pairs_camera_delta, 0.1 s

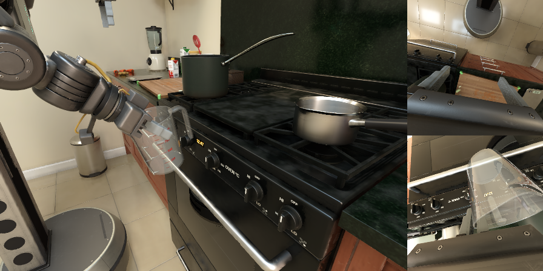R -91 -7 478, 63 38 68, -55 -40 73, 9. L -370 -436 799, 1 91 41, -53 -34 78, 110. Camera 1140, -1 -91 -41

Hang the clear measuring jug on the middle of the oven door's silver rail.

R: position x=-5 y=+49 z=+18 rotation rx=+0.2 ry=+0.3 rz=-0.5 grip=-2 | L: position x=+0 y=+0 z=+0
